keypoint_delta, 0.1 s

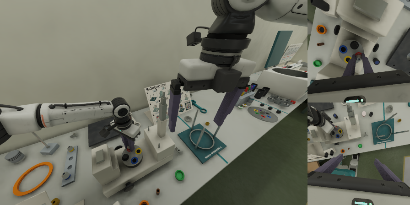R 118 212 200, 0 100 0, 99 0 16, 128. L -125 495 301, 0 100 -1, -87 1 49, 24. Base. Head -9 35. Camera 1372, 0 58 82, 100 0 0

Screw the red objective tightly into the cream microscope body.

R500500500 L500501500491500504509500496 B500500500
